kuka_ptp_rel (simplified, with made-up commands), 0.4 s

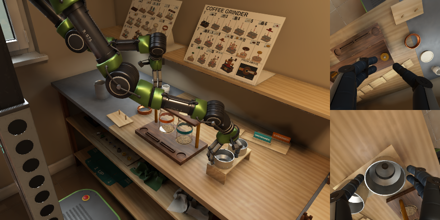R joints 48 22 55 21 -40 148, 478 -626 911, 0 1 -100, -88 47 0, 95, tips 0 -56 145, 12 56 147, -12 56 146. L joints -49 36 59 -39 -104 -80, 512 -168 1069, 0 0 -100, 53 85 0, 34, tips 0 26 146, 12 -25 147, -12 -25 147. Torso joints 844. Base. Camera -247 -1043 1623, 58 62 -52, 73 -68 0

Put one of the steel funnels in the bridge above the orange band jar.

R: PTP_REL {A1 0.02, A2 0.11, A3 -0.21, A4 0.06, A5 0.07, A6 -0.08}
R: GRIP(71.9)
R: SET_thumb({thumb_x 0.0, thumb_y 13.3, thumb_z 0.0})
R: SET_index({index_x 0.0, index_y -12.1, index_z 0.3})
R: SET_middle({middle_x 0.0, middle_y -13.5, middle_z -0.4})
L: PTP_REL {A1 0.00, A2 0.07, A3 -0.14, A4 0.01, A5 0.04, A6 0.03}
L: GRIP(33.9)
